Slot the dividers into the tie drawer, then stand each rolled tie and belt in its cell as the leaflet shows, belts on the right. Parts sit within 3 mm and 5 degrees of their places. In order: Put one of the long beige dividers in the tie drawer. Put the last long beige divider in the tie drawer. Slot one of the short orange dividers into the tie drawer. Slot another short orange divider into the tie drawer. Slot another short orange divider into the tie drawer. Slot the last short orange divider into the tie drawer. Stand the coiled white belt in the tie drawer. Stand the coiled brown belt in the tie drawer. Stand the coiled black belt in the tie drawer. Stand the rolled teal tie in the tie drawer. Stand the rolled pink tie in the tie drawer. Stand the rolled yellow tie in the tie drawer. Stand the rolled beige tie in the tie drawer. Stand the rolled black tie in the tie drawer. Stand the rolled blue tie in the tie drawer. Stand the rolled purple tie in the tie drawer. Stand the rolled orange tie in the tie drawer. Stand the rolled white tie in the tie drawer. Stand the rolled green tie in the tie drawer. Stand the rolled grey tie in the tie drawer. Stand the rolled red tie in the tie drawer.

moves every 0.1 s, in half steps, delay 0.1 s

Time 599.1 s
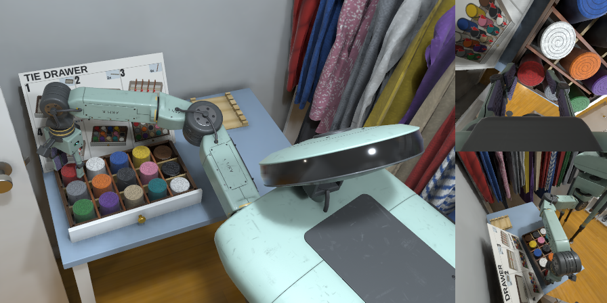C546 R415740460500600500588500452057e505688459

R529412484500500500540
R544414473500500500540
R553422468500500500536
R553434468
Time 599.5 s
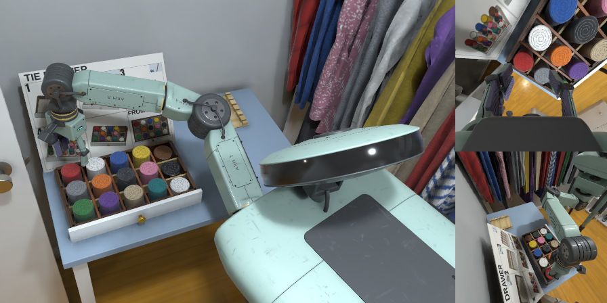C546 R421722456499600500588501452072e510679457

R541452476499500497500
R523472486e509502504
R509488493e499512506
hold
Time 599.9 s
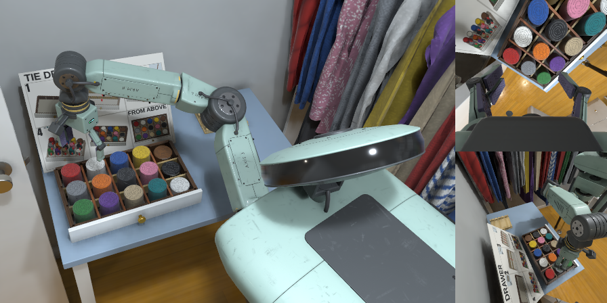C546 R430711451500600500588501452100e516674457

hold
hold
hold
hold
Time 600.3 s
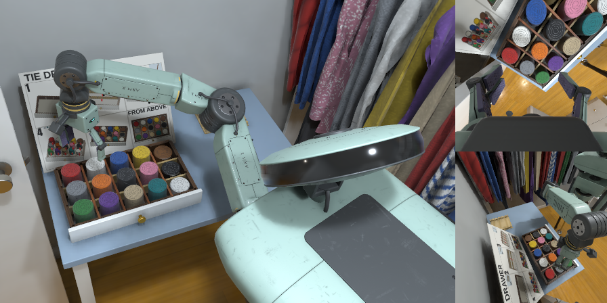C546 R430711451500600500588500452100e516675457

hold
hold
hold
hold
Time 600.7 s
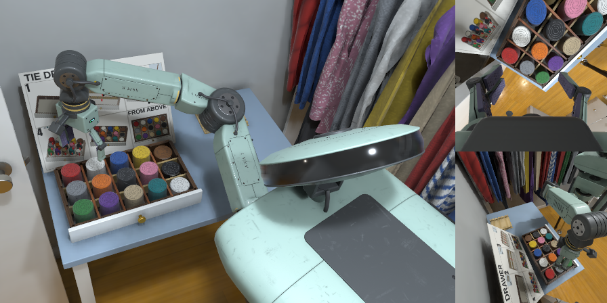C546 R430711451500600500588500452100e516675457

done
